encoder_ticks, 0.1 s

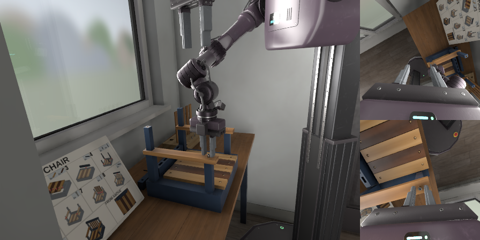R joints 53 -2 -79 59 -79 -37 101, 433 69 225, 0 0 -100, -68 73 0, 22. L joints 135 38 -129 98 -78 32 -15, 504 239 575, 0 0 -100, 41 -91 0, 54. Torso joints 946. Base. Camera 629 712 546, -16 -95 -29, -98 18 -7
2655,2027,1154,2723,1152,1623,3195,22,3580,2484,586,3161,1163,2410,1880,54,946,0,0,2048

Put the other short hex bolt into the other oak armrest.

2685,2034,1133,2756,1128,1655,3242,22,3581,2483,586,3160,1162,2412,1880,54,945,0,0,2048
